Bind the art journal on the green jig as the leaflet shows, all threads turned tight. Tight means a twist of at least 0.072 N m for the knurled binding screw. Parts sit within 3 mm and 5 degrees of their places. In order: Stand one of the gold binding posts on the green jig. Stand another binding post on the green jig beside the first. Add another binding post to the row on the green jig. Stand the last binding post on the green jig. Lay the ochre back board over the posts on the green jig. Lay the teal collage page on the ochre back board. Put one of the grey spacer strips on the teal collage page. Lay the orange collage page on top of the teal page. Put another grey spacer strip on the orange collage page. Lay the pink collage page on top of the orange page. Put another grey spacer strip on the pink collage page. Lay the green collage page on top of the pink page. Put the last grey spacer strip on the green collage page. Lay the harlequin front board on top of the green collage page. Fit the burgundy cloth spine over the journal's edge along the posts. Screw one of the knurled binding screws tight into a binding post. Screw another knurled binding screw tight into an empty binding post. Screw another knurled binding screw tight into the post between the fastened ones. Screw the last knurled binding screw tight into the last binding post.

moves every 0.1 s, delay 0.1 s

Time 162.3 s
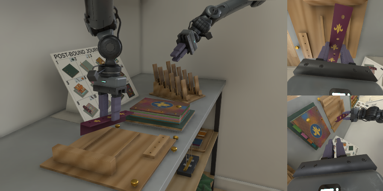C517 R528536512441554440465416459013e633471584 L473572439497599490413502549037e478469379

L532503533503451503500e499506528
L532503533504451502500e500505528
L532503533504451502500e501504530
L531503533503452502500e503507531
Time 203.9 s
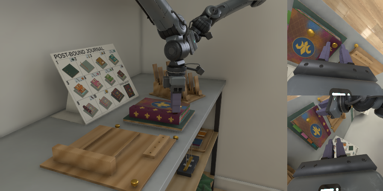C517 R528536512441554440465416459013e633471584 L526576471500600501504501400032e484458433

L488484464500481500500e482492460
L485494456499478500500e483509445
L484505454499476500500e487520436
L486514457500477500500e495524439
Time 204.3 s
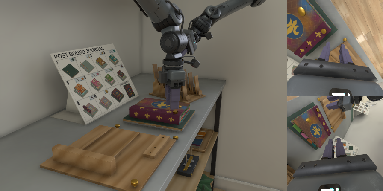C517 R528536512441554440465416459013e633471584 L521570456500600500531500405032e477456415

L488517464500481500500e500522446
L492516475500488500500e504520461
L495512486500493500500e504513477
L498506494
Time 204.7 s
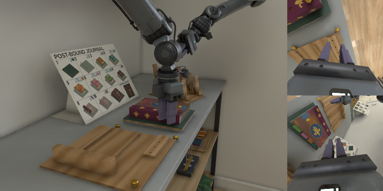C517 R528536512441554440465416459013e633471584 L516576441500600500556500417032e476466392

L499502499500499500500
hold
hold
hold
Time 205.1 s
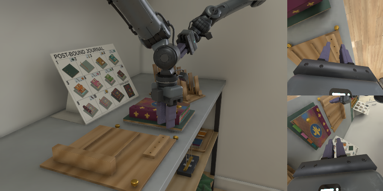C517 R528536512441554440465416459013e633471584 L515578439500600500559500419032e477467389

L505505505500491500500
L510512510500481500500
L517519517500470500500
L519523521499462501500
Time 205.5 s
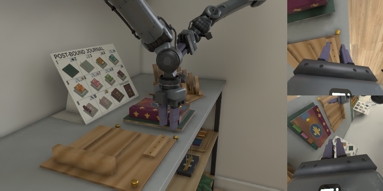C517 R528536512441554440465416459013e633471584 L518582442500600500574500433032e478471391

L517520518499467500500
L513515513500477500500
L506512505500488501500
L502510502
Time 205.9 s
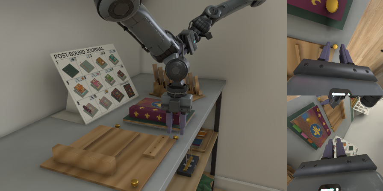C517 R528536512441554440465416459013e633471584 L525590449500600499596500471032e483483399

L499509500
L499507500501500500478
hold
hold
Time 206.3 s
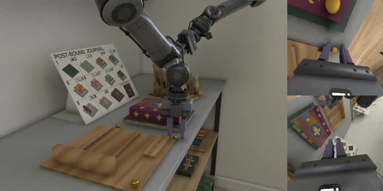C517 R528536512441554440465416459013e633471584 L525594449500600500596500472032e484486399

L500500500
hold
hold
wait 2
L500494500
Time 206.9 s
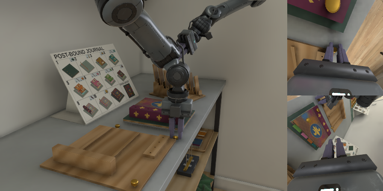C517 R528536512441554440465416459013e633471584 L525594449500600500596500472017e484486399

L499487499500499500500
L495482496500495500500
L489480490500489500500
L481484482499480500500
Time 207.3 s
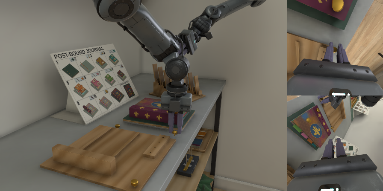C517 R528536512441554440465416459013e633471584 L524587448500600500597500478017e483483397

L473490475499473500500
L469495472500469500500
L469498471500468500500
L469501471500468500500
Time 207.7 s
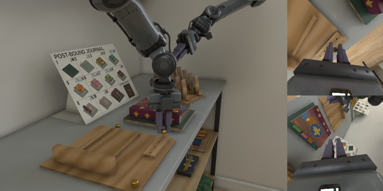C517 R528536512441554440465416459013e633471584 L512583437500600500598500520017e482478381

L469502472500468500500
L468503471500468500500e507489466
L468504471500468501500
L469507472500469501500
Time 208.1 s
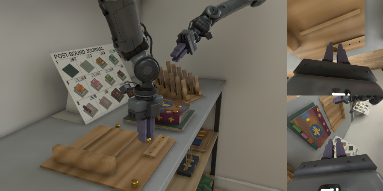C517 R528536512441554440465416459013e633471584 L496585422500600499572500569017e486473361

L472510474500471500500
L477509479500476500500
L484507485500483501500
L492507493500492501500
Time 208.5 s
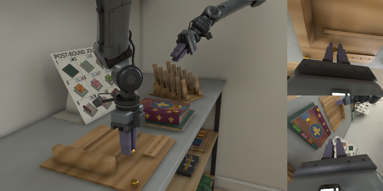C517 R528536512441554440465416459013e633471584 L486588413500600499544501590017e489472355

L498507498500498500500
L500506500
L500505500
L500503500
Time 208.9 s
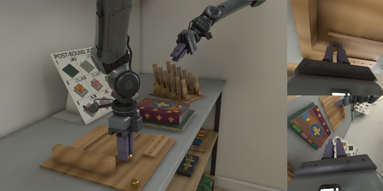C517 R528536512441554440465416459013e633471584 L485591412500600499540501592017e489473355

hold
hold
L500500500500500500513
hold
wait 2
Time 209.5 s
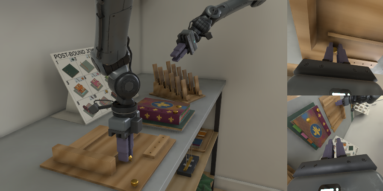C517 R528536512441554440465416459013e633471584 L485592412500600499540501592022e489474355

hold
L500496500
L501491499500499500500
L505486493500492500500
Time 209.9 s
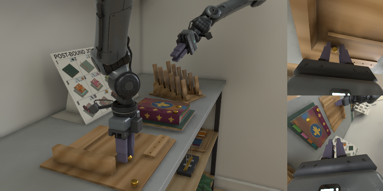C517 R528536512441554440465416459013e633471584 L485591412500600499540501592030e489474355

L511483484500484500503
L519483471500473500500
L525484463500463500500
L528486460500460500500
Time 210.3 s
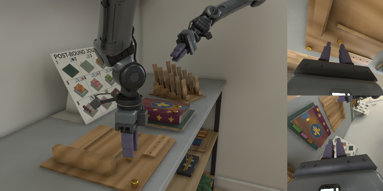C517 R528536512441554440465416459013e633471584 L490584405500600500516500599030e494469345

L526488463501463500500
L520492472500472500500
L513495482500482499500
L505498493500491499500
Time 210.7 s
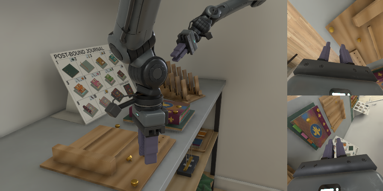C517 R528536512441554440465416459013e633471584 L501578389500600500463500593033e506462330

L502500497
L500500500
L500500500
hold
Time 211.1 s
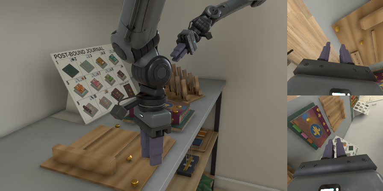C517 R528536512441554440465416459013e633471584 L503578387500600500456500590033e508461328

hold
L495505498500496500500
L490510495500490501500
L483515491500484501500e496501503
L479519489500480500500
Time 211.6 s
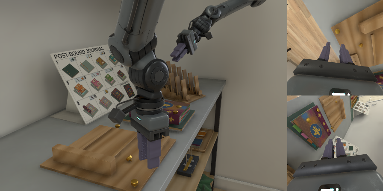C517 R528536512441554440465416459013e633471584 L500580386500600500449500586033e507462329

L481517491501482500500
L488513494501488500500
L494511497500494500500
L498510499500498501478
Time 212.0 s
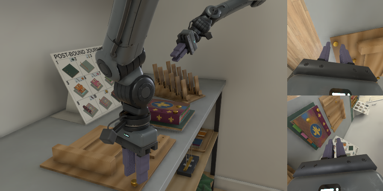C517 R528536512441554440465416459013e633471584 L493588382500600500429500571033e506463331

L500507500
hold
hold
hold
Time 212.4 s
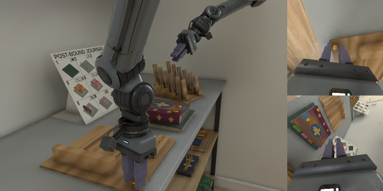C517 R528536512441554440465416459013e633471584 L493591382499600500428499569020e505465332

hold
hold
hold
L500496500
L500491501
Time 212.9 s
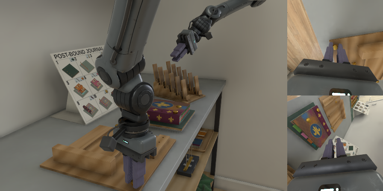C517 R528536512441554440465416459013e633471584 L493590382499600500428499569017e505465332

L500486507500497499500
L501482515500493499500
L503483530500486500500
L505486543499480500500
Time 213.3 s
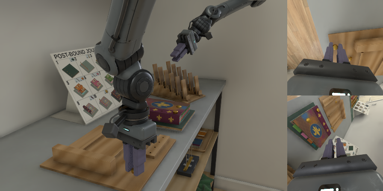C517 R528536512441554440465416459013e633471584 L493583387500600501422499563017e505463331

L506489554499476500500
L505490559500472500500e472519540
L506491561500471499500
L506491561500471499500
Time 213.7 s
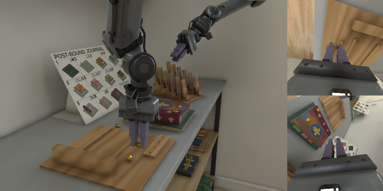C517 R528537512441554440465416459013e633471584 L495579411499600500404499529017e495470344

L506491561500471500500
L506491561500471500500
L507491561500471500500e482507562
L507491561500471500500e480493568
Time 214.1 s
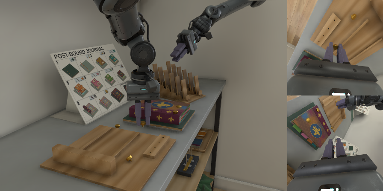C517 R528536512441554440465416459013e633471584 L498575438500600500401500485017e486480367

L505491561500471500500e484486569
L506491560500471500500e491484569
L506492558500472500500e499490562
L505494555500474500500e507500552
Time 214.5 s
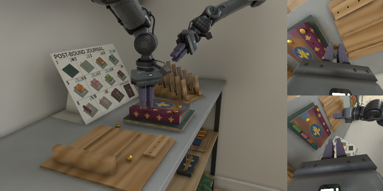C517 R528536512441554440465416459013e633471584 L500570469500600500420500440017e479474404

L505500544500479500500e510506539
L504505530501485500500
L501508515501492500500
L500508506
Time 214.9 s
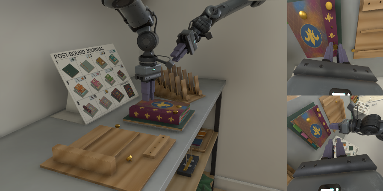C517 R528536512441554440465416459013e633471584 L502571483500600500436500423017e483476416

L500505501500499500500
L500501500
hold
hold
hold
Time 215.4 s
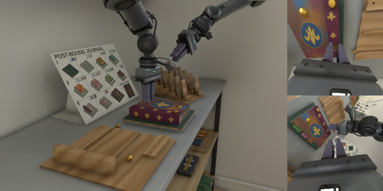C517 R528536512441554440465416459013e633471584 L502573483500600500437500422017e484478418

L500506500
L500511500
L500511500
L500508501
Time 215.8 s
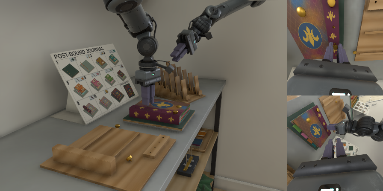C517 R528536512441554440465416459013e633471584 L502576483500600500437500422017e484479418

L500505501
L500504500
hold
L500501499
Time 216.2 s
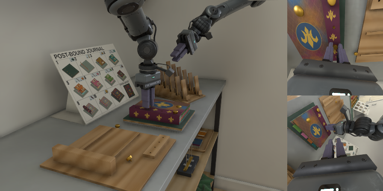C517 R528536512441554440465416459013e633471584 L502578484500600500437500422017e485480418

L500501499
L501501500
L500502501
L499503500
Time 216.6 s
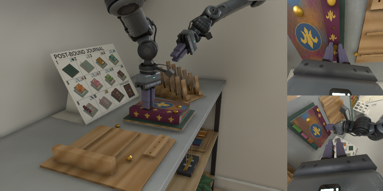C517 R528536512441554440465416459013e633471584 L502579484500600500437500422017e485481418

hold
L500501500
hold
hold
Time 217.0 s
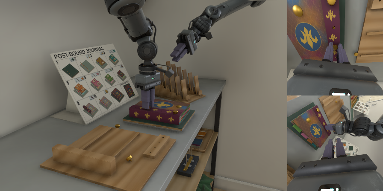C517 R528536512441554440465416459013e633471584 L502579484500600500437500422017e485481418

L500501500500514500500
L500501500500530500500
L500501500500542500500e496486507
L500501500500550500500
